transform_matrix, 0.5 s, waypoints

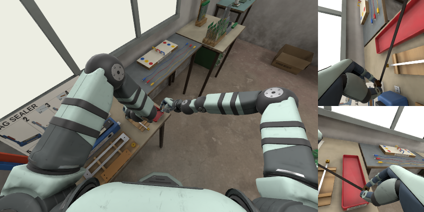R 517 16 120, -12 50 -86, 96 26 1, 3, tips 14 29 104, 13 51 105, 5 38 54, -8 35 49. L 465 211 120, -12 49 -87, -97 -26 -2, 5, tips 12 -25 104, 13 -47 106, 5 -37 55, -8 -35 49. Base. Head 4 57. Camera 126 4 758, 54 4 -84, 7 -100 0
right matrix: -0.231 0.965 -0.125 0.517 0.826 0.262 0.498 0.016 0.513 0.012 -0.858 0.120; gripper: 0.003; thumb: 0.014 0.029 0.104; index: 0.013 0.051 0.105; middle: 0.005 0.038 0.054; ring: -0.008 0.035 0.049
left matrix: 0.231 -0.966 -0.115 0.465 -0.834 -0.258 0.488 0.211 -0.501 -0.016 -0.865 0.120; gripper: 0.005; thumb: 0.012 -0.025 0.104; index: 0.013 -0.047 0.106; middle: 0.005 -0.037 0.055; ring: -0.008 -0.035 0.049
base: 0.000 0.000 0.000
head: 0.069 0.994

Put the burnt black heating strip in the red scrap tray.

right matrix: -0.114 0.992 -0.056 0.521 0.850 0.127 0.512 0.016 0.515 0.011 -0.857 0.116; gripper: 0.000; thumb: 0.015 0.035 0.103; index: 0.013 0.045 0.104; ring: -0.008 0.035 0.048
left matrix: 0.114 -0.992 -0.049 0.494 -0.857 -0.123 0.501 0.218 -0.503 -0.015 -0.864 0.115; gripper: 0.000; thumb: 0.013 -0.032 0.102; index: 0.015 -0.040 0.103; ring: -0.008 -0.035 0.048
base: 0.000 0.000 -0.001
